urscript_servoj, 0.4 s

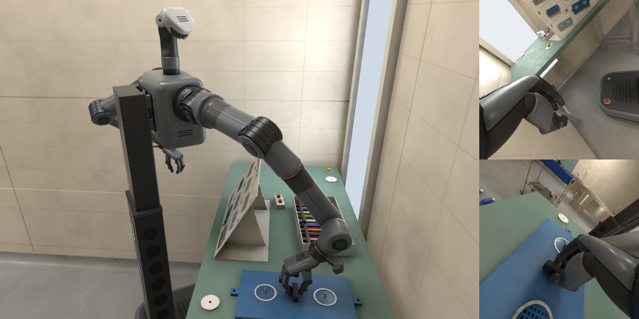R joints 33 87 -89 73 123 -73 -172, 218 -612 32, -1 0 -100, -85 53 1, 15, tips 17 31 124, 25 63 125, 6 62 125, -13 40 67. L joints -66 23 19 126 80 -58 -85, 113 377 30, 0 0 -100, -71 71 0, 19, tips 17 -29 123, 25 -65 124, 6 -64 124, -13 -40 67. Torso joints 829. Base. Camera -255 -1248 810, 38 83 -40, 91 -42 -1
servoj([0.5833, 1.5107, -1.5605, 1.2679, 2.1408, -1.2743, -2.9945]) # right
rq_move(215) # right
set_thumb([0.017, 0.031, 0.124]) # right
set_index([0.025, 0.063, 0.125]) # right
set_middle([0.006, 0.062, 0.125]) # right
set_ring([-0.013, 0.040, 0.067]) # right
servoj([-1.1580, 0.4043, 0.3262, 2.1996, 1.4047, -1.0043, -1.4803]) # left
rq_move(205) # left
set_thumb([0.017, -0.029, 0.123]) # left
set_index([0.025, -0.065, 0.124]) # left
set_middle([0.006, -0.064, 0.124]) # left
set_ring([-0.013, -0.040, 0.067]) # left
set_torso([0.829])
set_base([0.000, 0.000, 0.0000])

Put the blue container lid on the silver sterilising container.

servoj([0.5840, 1.5134, -1.5601, 1.2704, 2.1404, -1.2746, -2.9938]) # right
rq_move(255) # right
set_thumb([0.019, 0.048, 0.118]) # right
set_index([0.024, 0.054, 0.122]) # right
set_middle([0.006, 0.051, 0.121]) # right
set_ring([-0.013, 0.040, 0.066]) # right
servoj([-1.1580, 0.4044, 0.3259, 2.2000, 1.4039, -1.0041, -1.4795]) # left
rq_move(204) # left
set_ring([-0.013, -0.040, 0.066]) # left
set_base([0.000, 0.000, 0.0004])
